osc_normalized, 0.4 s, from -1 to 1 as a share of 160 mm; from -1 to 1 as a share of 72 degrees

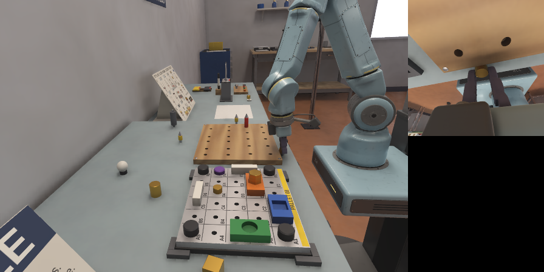R 336 93 11, -14 -1 -99, -1 -100 1, 20. Base. Camera 489 820 359, 13 -92 -38, -99 -12 -5

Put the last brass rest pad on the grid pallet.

[0.000, 0.003, 0.077, 0.000, 0.000, 0.000, 0.71, 0.000, 0.000, 0.000]
